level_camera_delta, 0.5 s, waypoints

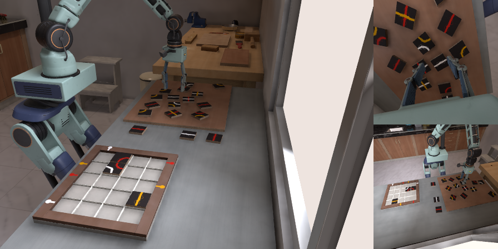R -50 486 1345, -1 100 0, -95 -1 32, 70. Base. Camera 573, 1 45 89, 100 -2 0

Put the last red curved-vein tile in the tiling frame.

R539521629500504499500 B500500500
